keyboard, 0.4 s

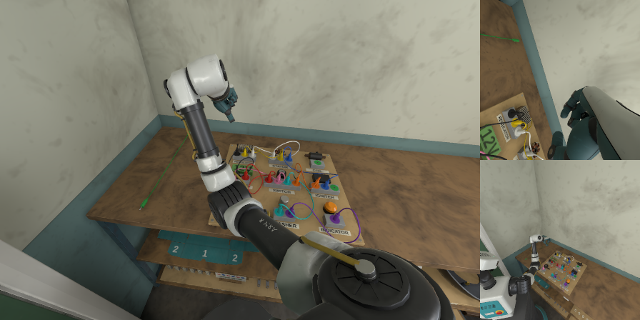R -21 294 561, 44 87 21, -30 -7 95, 13, tips 17 27 106, 17 67 107, 6 43 75, -10 40 66, -21 39 60. Base. Head -39 38. Camera 555, 3 66 75, 100 -4 0

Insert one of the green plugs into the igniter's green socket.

> a10 f5 w1 k1 q2 j1 x1
